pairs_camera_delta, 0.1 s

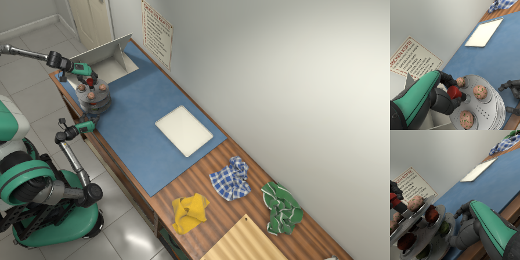R -577 -91 1476, 2 -69 73, 99 11 9, 29, tips 15 16 125, 15 77 125, 6 43 74, -10 40 66, -22 39 59. L -565 -252 1402, -9 44 89, -94 26 -22, 17, tips 16 -35 123, 24 -67 125, 5 -67 125, -10 -43 56, -22 -42 51. Base. Camera 1354, 13 -51 -85

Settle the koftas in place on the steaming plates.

R: position x=+3 y=+7 z=-22 rotation rx=+0.8 ry=-0.5 rz=-0.8 grip=+1 thumb thumb_x=+0 thumb_y=+0 thumb_z=+0 index index_x=+0 index_y=+0 index_z=+0 middle middle_x=+0 middle_y=+0 middle_z=+0 ring ring_x=+0 ring_y=+0 ring_z=+0 little little_x=+0 little_y=+0 little_z=+0 | L: position x=+0 y=-3 z=-8 rotation rx=+0.2 ry=+0.3 rz=-0.1 grip=-15 thumb thumb_x=+3 thumb_y=-31 thumb_z=-16 index index_x=-2 index_y=+17 index_z=-5 middle middle_x=+0 middle_y=+16 middle_z=-8 ring ring_x=+0 ring_y=+0 ring_z=+0 little little_x=+1 little_y=+1 little_z=+1 | base forward=+0 left=+0 turn_left=+0.0
